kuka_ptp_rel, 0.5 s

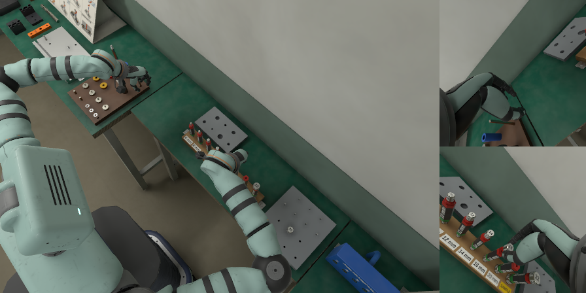R joints 87 49 -66 109 82 -101 110, 555 -77 926, 1 1 -100, 100 0 1, 5, tips 13 26 104, 13 50 105, 6 37 53. L joints 51 96 -38 114 92 -67 59, 520 378 952, 0 0 -100, -100 1 0, 17, tips 13 -19 104, 13 -60 106, 5 -37 62. Torso joints 188. Base. Camera 245 -326 1836, 31 33 -89, 72 -69 0

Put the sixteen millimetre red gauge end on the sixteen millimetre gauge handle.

R: PTP_REL {A1 -0.93, A2 0.18, A3 -0.27, A4 0.52, A5 -1.13, A6 0.49, A7 0.14}
R: GRIP(5.7)
R: SET_thumb({thumb_x -0.8, thumb_y -12.2, thumb_z 3.5})
R: SET_index({index_x -1.2, index_y 10.7, index_z 3.5})
R: SET_middle({middle_x 0.1, middle_y -0.5, middle_z 0.2})
L: GRIP(17.3)
